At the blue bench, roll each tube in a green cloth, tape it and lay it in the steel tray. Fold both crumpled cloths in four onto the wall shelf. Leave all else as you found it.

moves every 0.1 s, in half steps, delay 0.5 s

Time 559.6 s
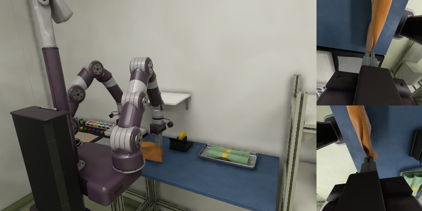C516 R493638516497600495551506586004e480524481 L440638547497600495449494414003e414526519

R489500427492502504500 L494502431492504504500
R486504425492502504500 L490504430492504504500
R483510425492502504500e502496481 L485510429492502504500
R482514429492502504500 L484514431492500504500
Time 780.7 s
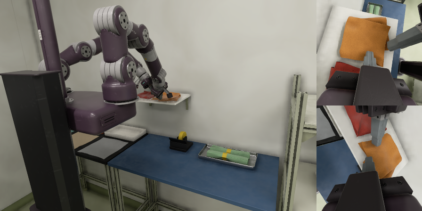C516 R497580557498569572566446553000e479492469 L496581574556579476453506412000e428495543

hold
hold
R500502497
hold
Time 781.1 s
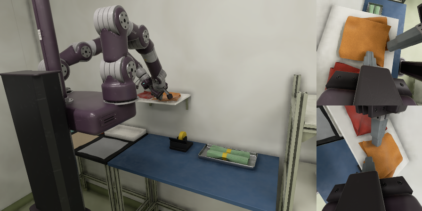C516 R497581557498569573566446553000e479493469 L496581574556579476454506412000e428496543

R498502499
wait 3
R497502500
R496502502
R492502504
R489502504
R489502504
R490502502
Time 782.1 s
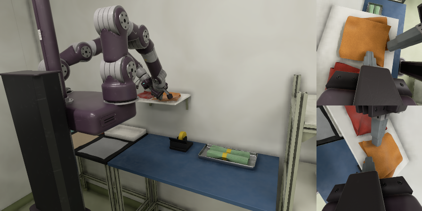C516 R498581557498569573566446553000e479493469 L496581574556579476453506412000e428496543

R490502502
R489502504
R489502504
R489502504
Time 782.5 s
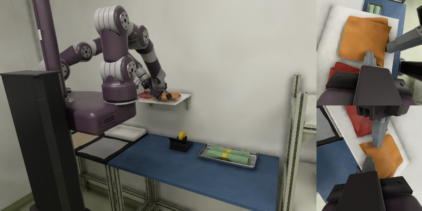C516 R496581558498569573566446553000e478493470 L496581574556579476453506412000e428496543

R490502502
R490502502
R492502504
hold
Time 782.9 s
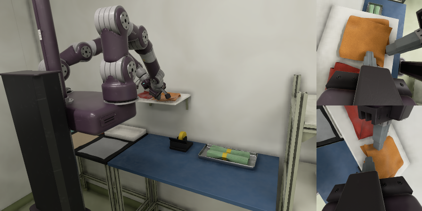C516 R495581559498569573566446553000e477493470 L496581574556579476453506412000e428496543

hold
hold
hold
R496502499
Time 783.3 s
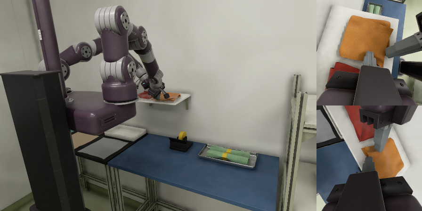C516 R493581560498569573566446553000e477493470 L496581574556579476453506412000e428496543

R494502501
R492502501
R490502502
R490502502
R490502502
R490502502
R490502500
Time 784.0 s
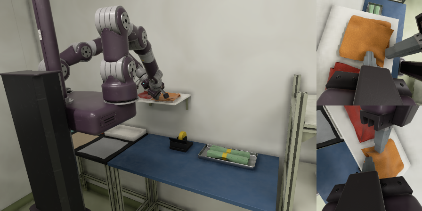C516 R493581561498569573566446553000e477494471 L496581574556579476453506412000e428496543

R490502500
R490504502
R492504501
hold
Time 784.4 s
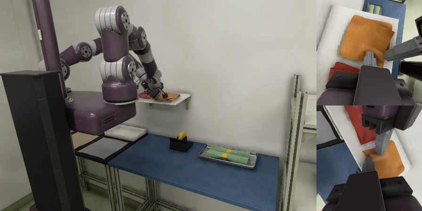C516 R491581562498569573566446553000e476494471 L496581574556579476453506412000e428496543

hold
hold
R497490495
R499476492
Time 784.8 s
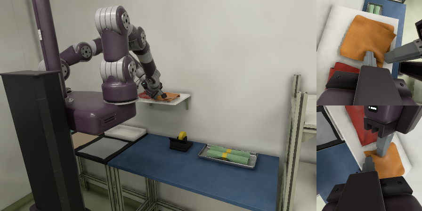C516 R490581562498569573566446553000e475494471 L496581574556579476453506412000e428496543

R511464486494502495500
R524466476486502486500 L498502496
R541474469479502478500
R553484463477504474500
